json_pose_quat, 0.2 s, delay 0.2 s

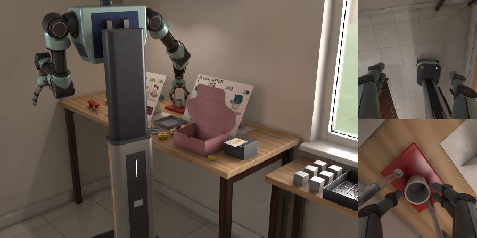R 402 -618 68, 0 1 -100, 42 91 0, 60, tips 0 -39 145, 12 38 146, -12 38 146. L 472 211 188, 0 0 -100, 0 -100 0, 126, tips 0 75 145, 12 -74 147, -12 -74 147. Base. Camera -1710 748 796, 80 -51 -32, -55 -84 -1
{"right": {"position": [0.402, -0.618, 0.068], "rotation": [0.002, -0.214, -0.977, -0.002], "gripper": 0.060, "thumb": [0.000, -0.039, 0.145], "index": [0.012, 0.038, 0.146], "middle": [-0.012, 0.038, 0.146]}, "left": {"position": [0.472, 0.211, 0.188], "rotation": [0.001, -1.000, 0.000, 0.001], "gripper": 0.126, "thumb": [0.000, 0.075, 0.145], "index": [0.012, -0.074, 0.147], "middle": [-0.012, -0.074, 0.147]}, "base": [0.000, 0.000, 0.000]}

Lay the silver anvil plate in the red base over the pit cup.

{"right": {"position": [0.402, -0.619, 0.143]}, "left": {"position": [0.472, 0.211, 0.189]}, "base": [0.000, 0.000, 0.001]}
